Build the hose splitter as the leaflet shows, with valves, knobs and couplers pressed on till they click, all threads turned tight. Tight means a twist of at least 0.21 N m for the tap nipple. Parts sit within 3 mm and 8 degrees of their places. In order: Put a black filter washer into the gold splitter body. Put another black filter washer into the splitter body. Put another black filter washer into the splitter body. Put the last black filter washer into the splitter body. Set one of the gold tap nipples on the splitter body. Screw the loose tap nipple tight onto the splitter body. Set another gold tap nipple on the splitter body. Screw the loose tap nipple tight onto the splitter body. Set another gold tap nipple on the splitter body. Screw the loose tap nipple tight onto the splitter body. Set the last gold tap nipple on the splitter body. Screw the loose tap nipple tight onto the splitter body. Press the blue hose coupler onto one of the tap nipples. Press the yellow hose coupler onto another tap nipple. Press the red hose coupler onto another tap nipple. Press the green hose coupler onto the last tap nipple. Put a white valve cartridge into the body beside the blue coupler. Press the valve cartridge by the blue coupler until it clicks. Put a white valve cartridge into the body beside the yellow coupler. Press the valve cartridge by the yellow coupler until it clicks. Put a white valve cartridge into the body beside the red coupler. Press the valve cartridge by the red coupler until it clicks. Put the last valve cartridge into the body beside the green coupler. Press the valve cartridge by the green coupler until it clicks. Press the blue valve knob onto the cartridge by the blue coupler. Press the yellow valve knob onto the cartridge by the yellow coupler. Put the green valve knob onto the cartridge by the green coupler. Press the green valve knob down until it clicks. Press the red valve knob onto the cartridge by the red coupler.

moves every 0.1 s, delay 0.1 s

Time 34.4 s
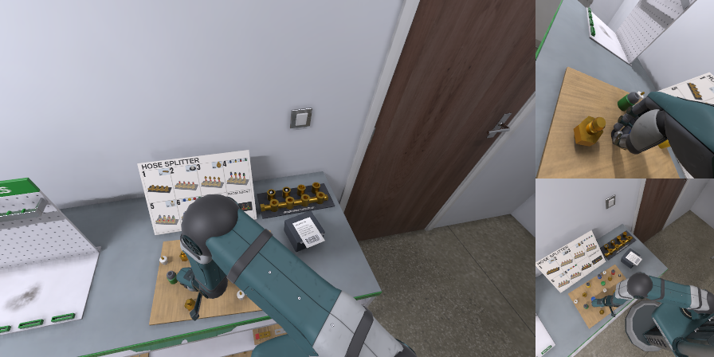C547 R437727336496599510416491553005t515535625i524554626m507556626e479591308

R501501500t501508497i499499498m500497498
Rt501506498i499500499m500497499
R500500500t501506499i499498500m500496499
hold
Ri499497499
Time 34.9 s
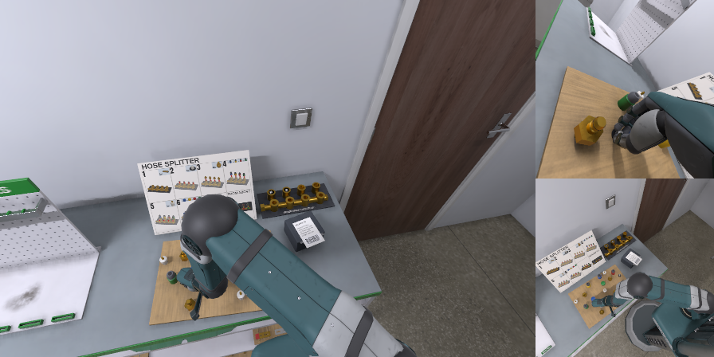C547 R437727336496599510416491553004t515537624i524554626m506557625e479591308

hold
R500493500
R500480500
R505468505500501500500
R514463514500504500500
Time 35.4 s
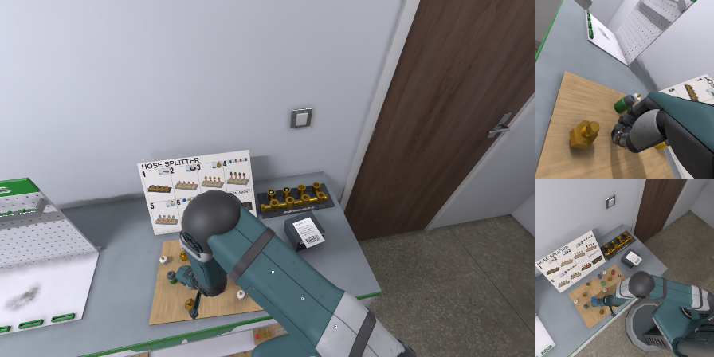C547 R437722336496599510416491553004t515537624i523554625m507556626e480587307

R523470524500508500500
R532484534500510500500t500507498i500497499m499495498
R537495540500512500500t500508497
R539499542500512500500t500507498
R539499541500512500500t500508498
